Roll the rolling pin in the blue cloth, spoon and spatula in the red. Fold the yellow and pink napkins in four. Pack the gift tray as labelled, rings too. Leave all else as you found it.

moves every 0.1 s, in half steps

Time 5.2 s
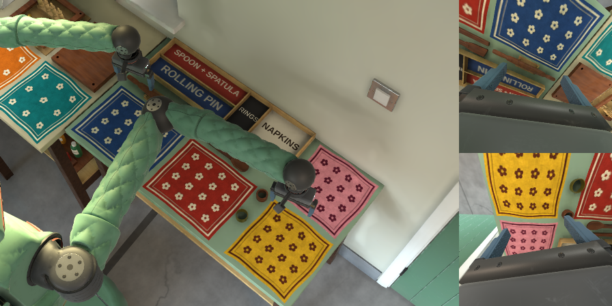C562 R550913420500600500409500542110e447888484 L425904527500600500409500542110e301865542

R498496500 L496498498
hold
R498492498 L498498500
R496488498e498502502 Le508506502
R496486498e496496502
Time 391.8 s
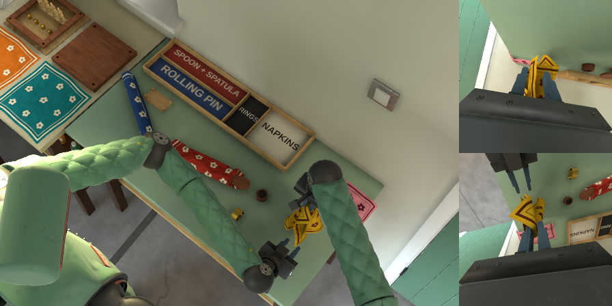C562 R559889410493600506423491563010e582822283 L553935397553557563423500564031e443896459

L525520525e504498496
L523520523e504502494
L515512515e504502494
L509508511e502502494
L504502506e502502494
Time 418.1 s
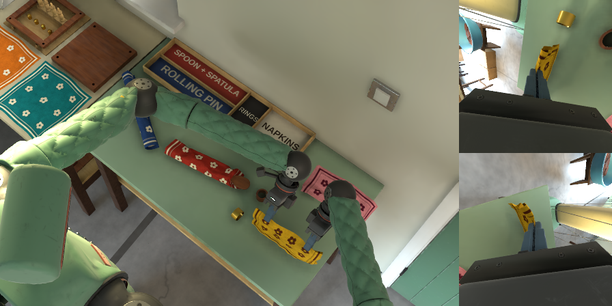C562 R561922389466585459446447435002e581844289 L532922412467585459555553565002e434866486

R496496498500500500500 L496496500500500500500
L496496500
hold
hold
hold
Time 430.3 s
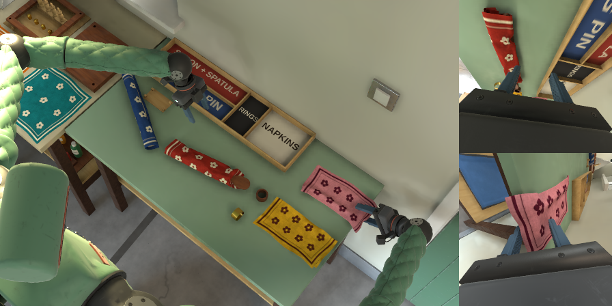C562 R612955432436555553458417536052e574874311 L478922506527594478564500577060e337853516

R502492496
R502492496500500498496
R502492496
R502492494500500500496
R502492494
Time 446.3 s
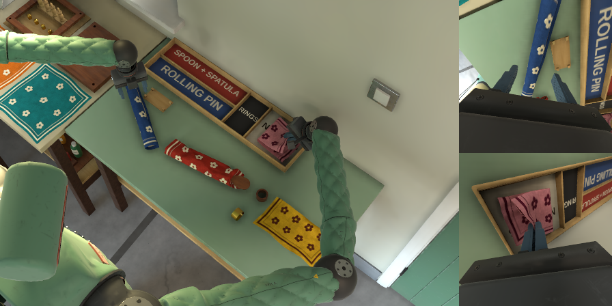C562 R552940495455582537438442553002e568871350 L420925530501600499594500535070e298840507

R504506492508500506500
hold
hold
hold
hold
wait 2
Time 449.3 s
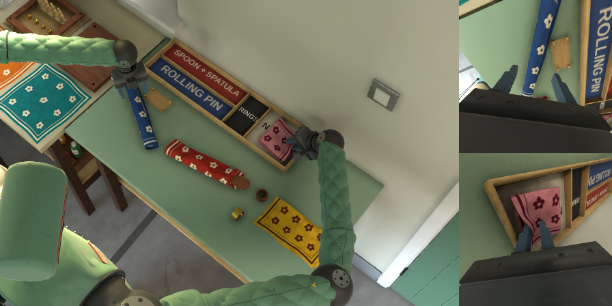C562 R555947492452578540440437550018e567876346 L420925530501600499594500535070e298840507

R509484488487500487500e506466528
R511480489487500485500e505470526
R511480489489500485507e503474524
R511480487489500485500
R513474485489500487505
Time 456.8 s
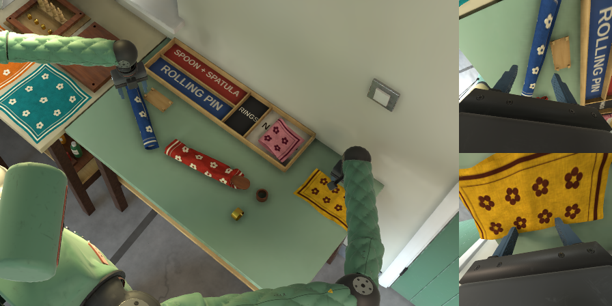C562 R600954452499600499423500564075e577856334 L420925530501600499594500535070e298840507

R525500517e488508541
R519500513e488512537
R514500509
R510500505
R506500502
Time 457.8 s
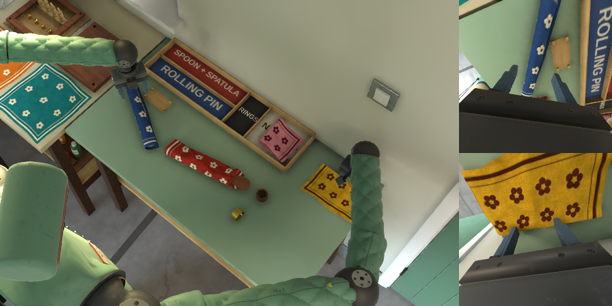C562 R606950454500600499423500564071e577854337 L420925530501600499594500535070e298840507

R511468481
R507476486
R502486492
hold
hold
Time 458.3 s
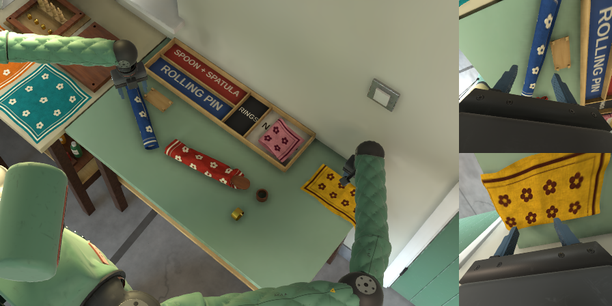C562 R608945451500600499423500564071e579851333 L420925530501600499594500535070e298840507

hold
hold
hold
R500496496
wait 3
R503494490506500506497
R509492484511500513500
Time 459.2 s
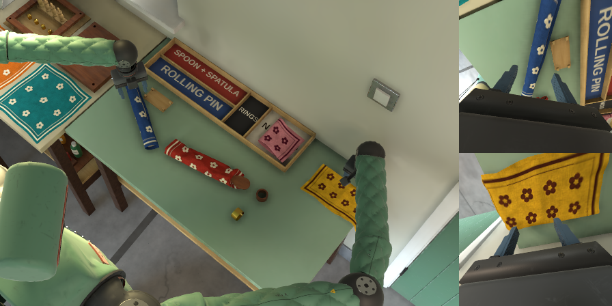C562 R608945451498600501423498564071e579852332 L420925530501600499594500535070e298840507

R515488475513500515500e501508482
R518486469515500517500
R524480461517500519500
R526482457517500519500
R528482455517500519500
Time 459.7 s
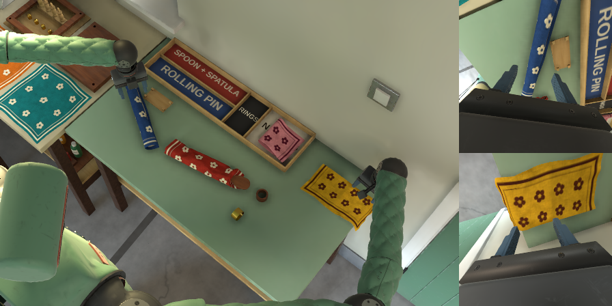C562 R614941442482597515425476562068e580853319 L420924530501600499594499535070e298840507

R526486455517500521497
R524488459517500521500
R522492463517500521500
R518496467517500521500
R516502469517500519500e494522500
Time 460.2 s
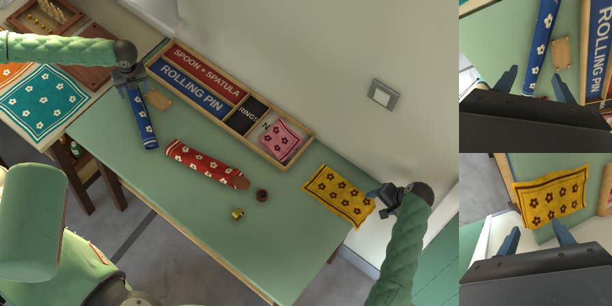C562 R621939432463588529432453556065e580857309 L420924529501600499594500535070e298840507

R516508471517500519500
R516510471517500519500
R514516471517500521500
R516516471519502521500
R514518473517500521500
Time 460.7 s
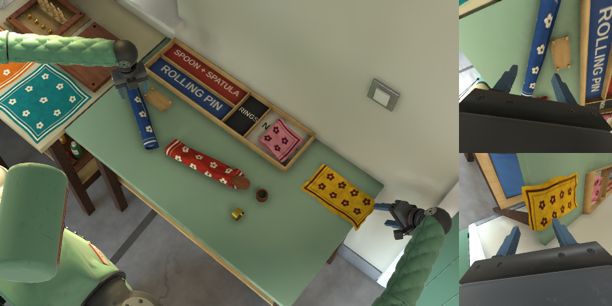C562 R626943424448574543443432547065e577865306 L420924529501600500594500535070e298840507

R512518473517500519500
R509514478515500519500
R507512482515500517500
R503508488513500515500
R503504490511500513500
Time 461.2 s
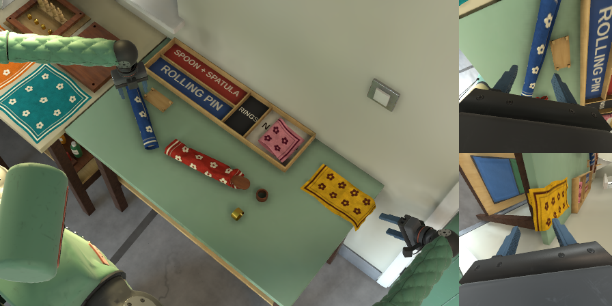C562 R629948419436557552456418536065e574873310 L421924529501600500594500535070e298840507

R498500496506500508500
hold
hold
R498496498
R498498500500500500503
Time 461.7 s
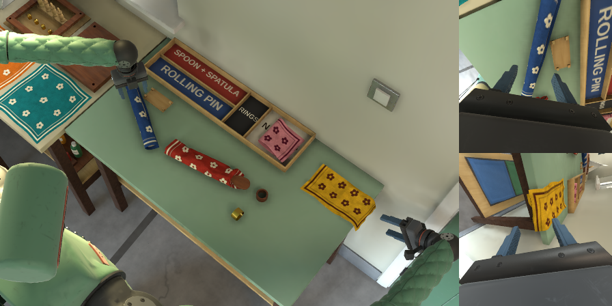C562 R629948418434553554460415534065e574875311 L420924529501600500594500535070e298840507

R492502504
R481508509500500500503
R469518518e493510522
R461524524500500498503
R459526526
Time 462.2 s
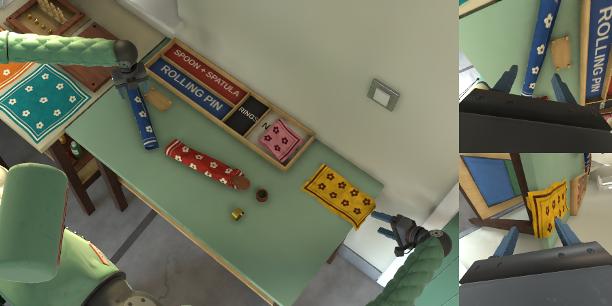C562 R622953423435553554459415534073e573876311 L420924529501600499594500535070e298840507

R461526524
R467520520
R475514515
hold
R494498500502500500503
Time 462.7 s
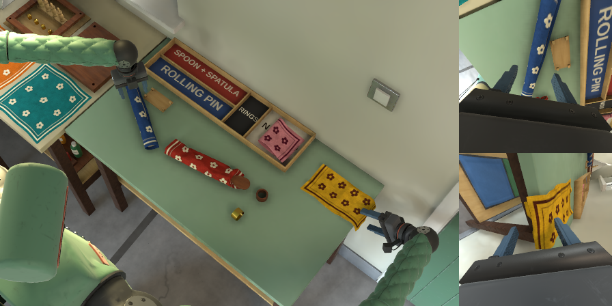C562 R616958427435553554459415534073e571880312 L420924529501600499594500535070e298840507

R498496498
hold
hold
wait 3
R496496500
hold
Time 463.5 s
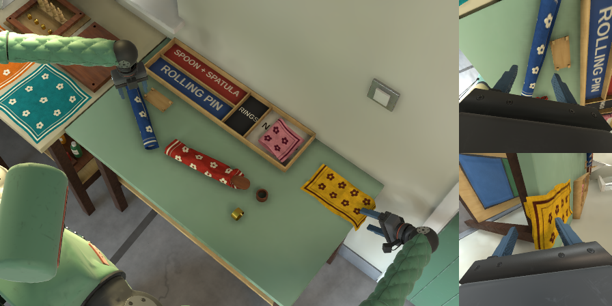C562 R616958427435553554459415534076e571880311 L420924529501600499594500535070e298840507

hold
hold
R494498502
R490498507
R481498513
R477496517
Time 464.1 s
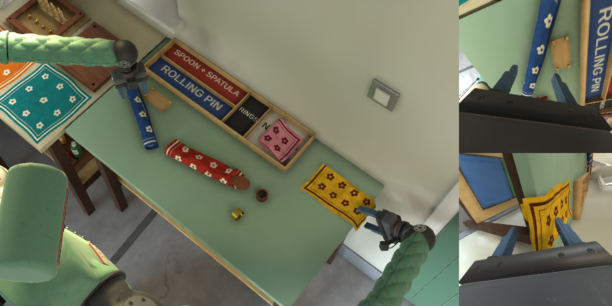C562 R613958430435553554459415534076e571880311 L420924529501600499594500535070e298840507

R475496519
R475498517500500500503e497504524
R479498515
R485496511
R490496505
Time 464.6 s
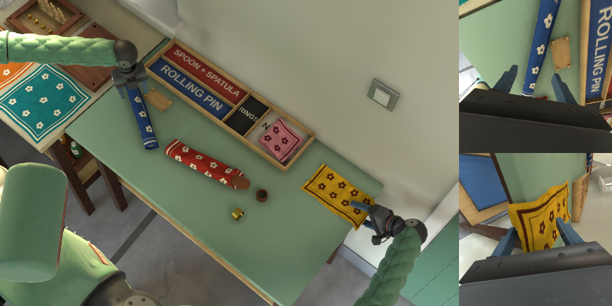C562 R608958434434553554459415534079e571881312 L420924529501600499594500535070e298840507

R494496502500500500494
R496494500
R498492498500500500489
R500490496
R502490496500500500495
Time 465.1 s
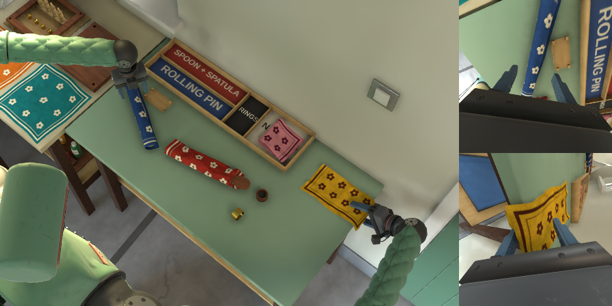C562 R608957434434553554459415534063e571880311 L420924529501600499594500535070e298840507

R502490496
hold
R500494496
R502496496500500500496
R504496494
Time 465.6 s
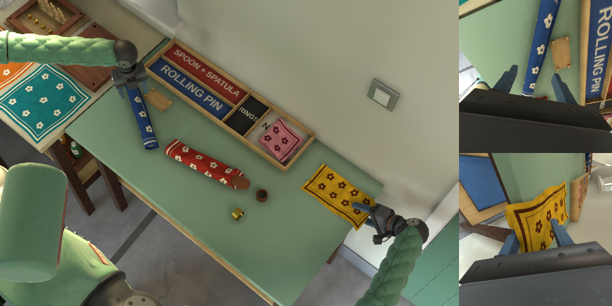C562 R609957433434553554459415534059e571880311 L420924529501600499594500535070e298840507

R502496494500500500497
R504494492
R507494490500500500497
R509494490
R506492492500500500495
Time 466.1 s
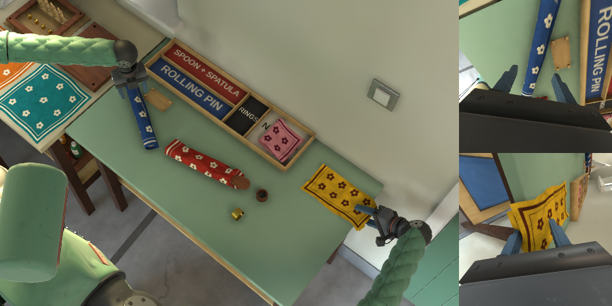C562 R611956432434553554459415534048e572879310 L420924529501600499594500535070e298840507

R506492492
R506492492500502500495
R504492492
R504490492500500500494
R504490494
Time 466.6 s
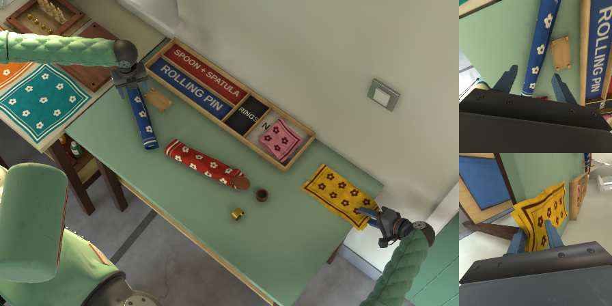C562 R613954430435553554460415534038e572879309 L420924529501600499594500535070e298840507

R504490494500500500494
R502492494
R502490494500500500495
R502490496
R502490496502500500494
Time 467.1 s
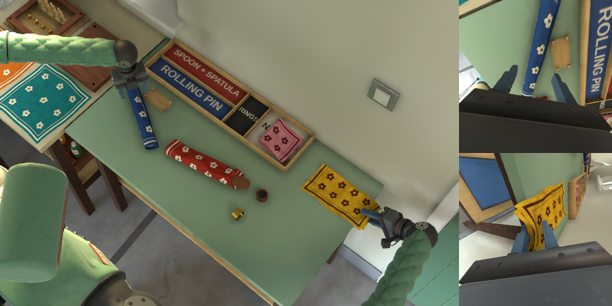C562 R614953429434553554460415534021e572878309 L420924529501600499594500535070e298840507

R500492498
R500494498
R498494498
hold
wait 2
R500496498500500498497
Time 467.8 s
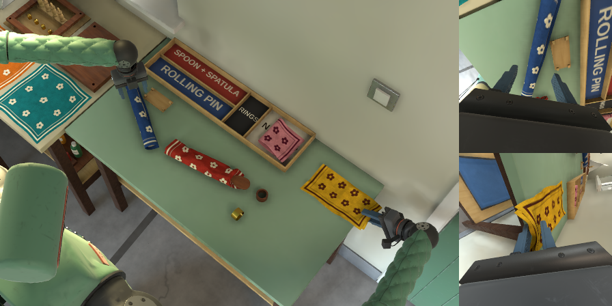C562 R614952429434552554460415534021e572878308 L420924529501600499594500535070e298840507

R500496498500500498493
R502494496
R502496494500500500492
R502496494
R502498494500500500497
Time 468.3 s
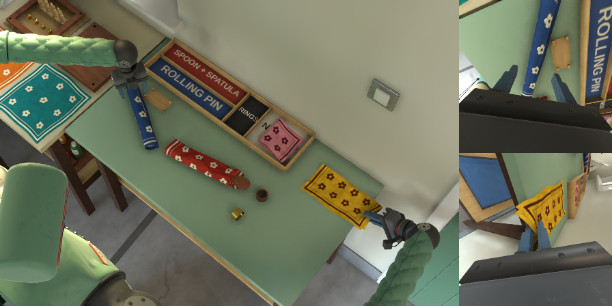C562 R615952428435553554459415534010e572878308 L420924529501600499594500535070e298840507

R502500496
R502502496500500500495
hold
R500498496e502500528
hold
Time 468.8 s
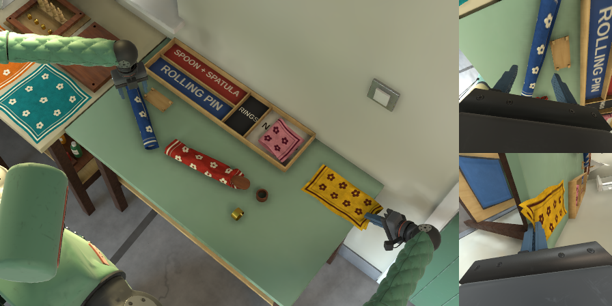C562 R616953427435553554460415534002e573877309 L420924529501600499594500535070e298840507

hold
hold
R496490500496500496500
R496484502494500492500
R494476502493500490500
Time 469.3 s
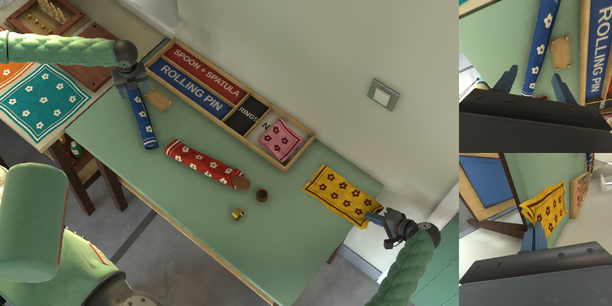C562 R616951428436556553457417536002e574875307 L421924529501600499594500535070e298840507

R492472502491500489500
R492466504491500489500
R490464507489500487500
R490466507489500487500
R490468507489500487500
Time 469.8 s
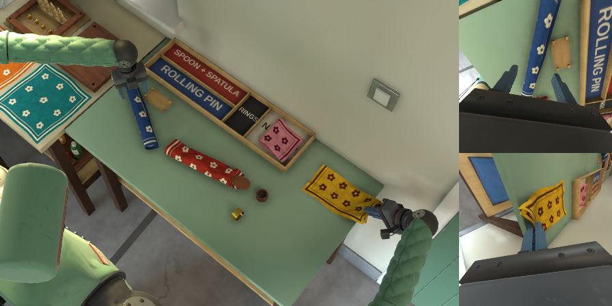C562 R614943429443568547448426544002e576868303 L420924529501600499594500535070e298840507

R487472509487498485500
R487470511485500481500
R483476511485500481500
R481474513483500479500e511468523
R479476517483500479500e510468531
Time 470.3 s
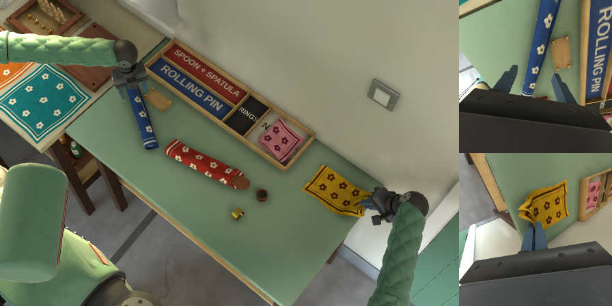C562 R610937433456582536437443553002e579859302 L420924529501600499594500535070e298840507

R477476519483500479500
R477482517481500479500
R477484517481500479500
R475484519483498481500
R475488519483498481500
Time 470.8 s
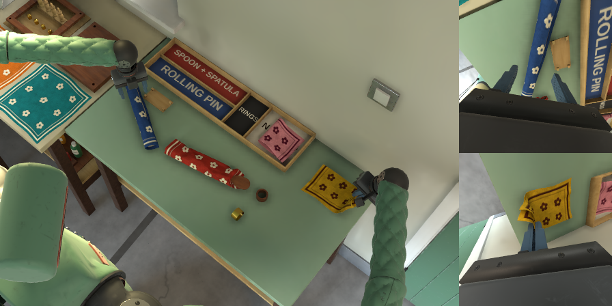C562 R604933438473594522428465560002e581851308 L420925530501600499594500535070e298840507

R477490519483500479500
R475488521485500479500
R473492521485500481500e501486558
R473492523483500481500
R473494523483500481500
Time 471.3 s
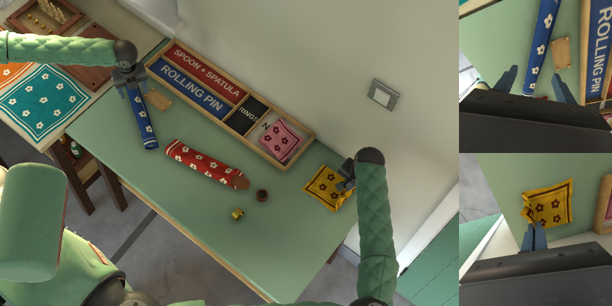C562 R597931444491599507423489563002e582846318 L420924530501600499594500535070e298840507

R473496523485500481500
R473496525485500483500
R471496526487500485500
R470498528487500485500
R473498527489500485500e488496571
